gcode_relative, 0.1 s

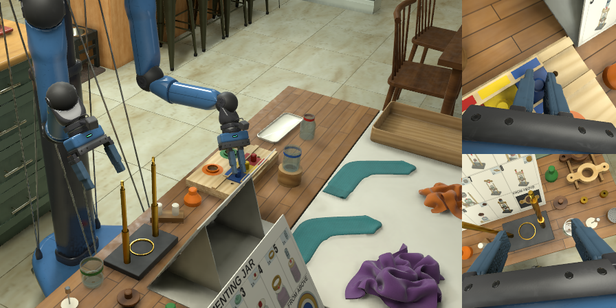R 404 -395 275, 60 -8 -80, -13 -99 0, 94. L 535 103 63, 47 -41 -78, -66 -75 0, 19. Base. Camera 1251 -1352 1133, -39 75 -53, 88 48 4

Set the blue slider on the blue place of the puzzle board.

T2 G91 G1 X0.0 Y0.0 Z0.0 A0.0 B0.0 C0.0 S33.8
